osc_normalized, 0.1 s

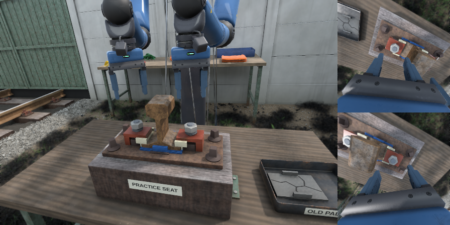R 574 -78 321, 1 1 -100, 58 -82 0, 74. L 571 105 321, 1 0 -100, 24 -97 0, 56. Base. Camera 1072 192 486, -87 -27 -40, -27 96 -7

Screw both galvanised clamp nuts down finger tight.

[-0.021, -0.098, -0.041, 0.000, 0.000, 0.000, -0.70, -0.029, 0.100, -0.038, 0.000, -0.007, 0.051, -0.69, 0.000, 0.000, 0.000]
